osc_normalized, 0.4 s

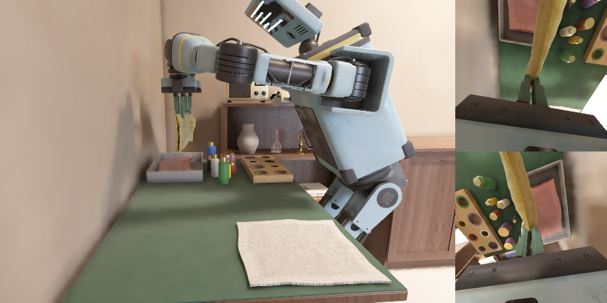R 564 -77 258, -1 0 -100, 100 0 -1, 6. L 566 98 258, -1 0 -100, -100 -1 1, 6. Base. Camera 407 1085 338, 0 -98 -21, -100 0 0

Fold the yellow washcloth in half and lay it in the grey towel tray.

[0.000, 0.000, 0.000, 0.000, 0.000, 0.000, 0.87, 0.000, 0.000, 0.000, 0.000, 0.000, 0.000, 0.87, 0.051, -0.102, -0.011]
